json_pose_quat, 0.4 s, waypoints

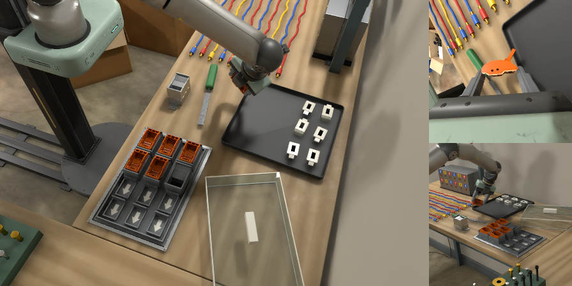R 605 18 85, -32 39 -86, 80 -37 -47, 61. Base. Camera 774 -690 814, -19 54 -82, 94 35 2
{"arm": {"position": [0.605, 0.018, 0.085], "rotation": [0.261, -0.828, -0.495, 0.039], "gripper": 0.061}, "base": [0.000, 0.000, 0.000]}

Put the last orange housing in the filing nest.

{"arm": {"position": [0.539, -0.006, 0.105], "rotation": [0.172, -0.918, -0.243, 0.262], "gripper": 0.057}}
